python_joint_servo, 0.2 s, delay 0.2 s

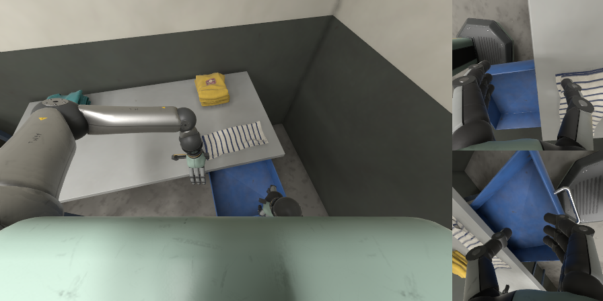R joints -15 45 -57 133 42 -75 -138, 283 -176 868, 34 0 -94, -91 26 -33, 55, tips 0 -37 145, 23 35 146, 0 35 147, -23 35 147. L joints 72 30 -103 103 -72 -20 -18, 427 123 885, -1 0 -100, 100 0 -1, 122, tips 0 70 145, 23 -69 147, 0 -69 147, -23 -69 147. Torso joints 875. Base. Head 0 60. Camera 120 2 1585, 50 0 -87, 0 -100 0
right.servo_j([-0.264, 0.793, -1.003, 2.320, 0.724, -1.308, -2.412])
right.gripper.move(0.055)
right.move_thumb(0.000, -0.037, 0.145)
right.move_index(0.023, 0.035, 0.146)
right.move_middle(0.000, 0.035, 0.147)
right.move_ring(-0.023, 0.035, 0.147)
left.servo_j([1.257, 0.524, -1.799, 1.799, -1.252, -0.345, -0.316])
left.gripper.move(0.122)
left.move_thumb(0.000, 0.070, 0.145)
left.move_index(0.023, -0.069, 0.147)
left.move_middle(0.000, -0.069, 0.147)
left.move_ring(-0.023, -0.069, 0.147)
torso.move(0.875)
base.move(0.000, 0.000, 0.000)
head.move(0.001, 1.050)

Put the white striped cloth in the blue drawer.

right.servo_j([-0.260, 0.804, -1.017, 2.324, 0.736, -1.301, -2.409])
right.move_ring(-0.023, 0.036, 0.147)
left.servo_j([1.257, 0.525, -1.800, 1.811, -1.256, -0.351, -0.305])
left.move_thumb(0.000, 0.071, 0.145)
base.move(0.091, 0.024, -0.174)
head.move(0.002, 1.047)
